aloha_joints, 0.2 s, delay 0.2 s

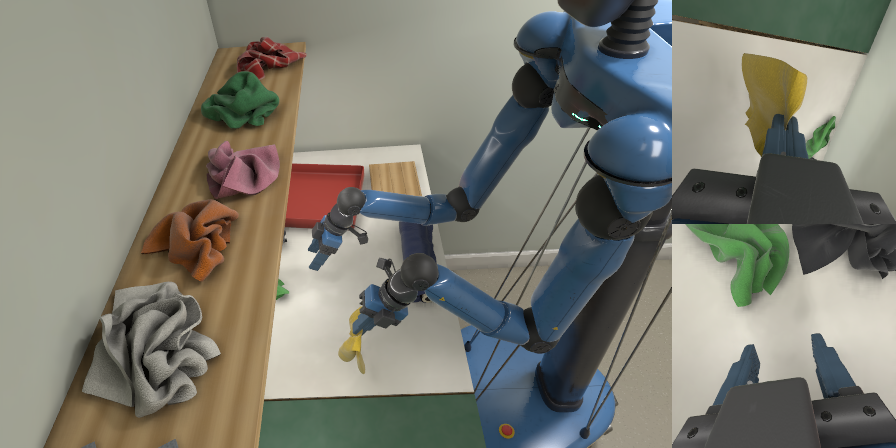R joints -11 19 93 -3 -80 6, 648 -115 844, 52 5 -85, 9 -100 -1, 60. L joints -5 3 129 -2 -97 93, 524 189 926, 58 -1 -82, 82 0 58, 3. Torso joints 619. Base. Camera 497 844 1855, 6 -73 -68, -100 -1 -8
[-0.082, 0.052, 2.256, -0.042, -1.694, 1.629, 0.03, -0.194, 0.326, 1.625, -0.049, -1.398, 0.098, 0.63, 0.619, 0.000, 0.000, 0.000]

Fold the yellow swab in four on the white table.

[-0.082, 0.051, 2.256, -0.042, -1.693, 1.629, 0.04, -0.194, 0.325, 1.626, -0.049, -1.399, 0.098, 0.63, 0.619, 0.000, 0.000, 0.000]
